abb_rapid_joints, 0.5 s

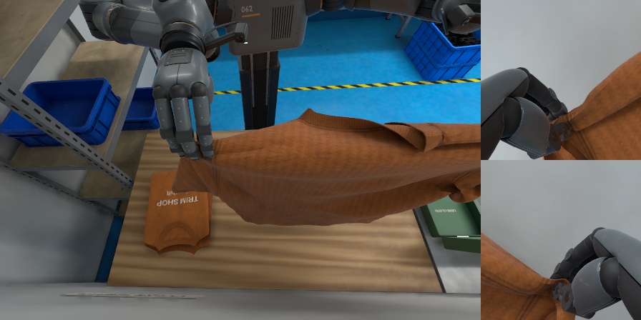R joints 90 76 -69 109 37 -58 74, 705 -187 701, 65 -2 -76, 76 -2 65, 0, tips 17 46 120, 25 59 125, 6 59 125, -13 51 121. L joints 69 70 -40 95 50 -46 41, 748 253 702, 65 -11 -75, -74 13 -66, 0, tips 18 -46 120, 25 -60 126, 6 -59 125, -13 -51 121. Torso joints 794. Base. Camera 876 -130 957, -48 -2 -87, 9 99 -8
T_ROB_R: MoveAbsJ [89.9,76.1,-68.7,108.8,36.6,-57.8,74.3], vmax, fine, tool0;
T_ROB_R: g_MoveTo 0.0;
T_ROB_R: Set_thumb [16.6,45.8,120.3];
T_ROB_R: Set_index [24.6,59.0,125.2];
T_ROB_R: Set_middle [5.6,58.5,125.0];
T_ROB_R: Set_ring [-12.9,51.1,120.8];
T_ROB_L: MoveAbsJ [68.7,70.2,-40.4,95.4,49.6,-45.6,41.5], vmax, fine, tool0;
T_ROB_L: g_MoveTo 0.0;
T_ROB_L: Set_thumb [18.0,-46.2,120.0];
T_ROB_L: Set_index [24.6,-60.0,125.5];
T_ROB_L: Set_middle [5.6,-58.6,125.0];
T_ROB_L: Set_ring [-12.9,-50.8,120.5];
Set_torso [793.8];
Set_base [0.0,0.0,0.0];

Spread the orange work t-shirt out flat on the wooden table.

T_ROB_R: MoveAbsJ [89.8,68.8,-72.0,96.5,29.0,-51.6,76.2], vmax, fine, tool0;
T_ROB_R: Set_thumb [22.7,75.4,103.1];
T_ROB_R: Set_index [22.5,33.8,113.0];
T_ROB_R: Set_middle [5.6,45.8,118.4];
T_ROB_R: Set_ring [-13.0,51.0,120.8];
T_ROB_L: MoveAbsJ [72.9,60.8,-43.3,81.0,47.8,-38.3,35.9], vmax, fine, tool0;
T_ROB_L: Set_thumb [22.2,-74.9,102.8];
T_ROB_L: Set_index [22.7,-33.3,113.1];
T_ROB_L: Set_middle [5.6,-44.8,118.0];
T_ROB_L: Set_ring [-13.0,-50.7,120.5];
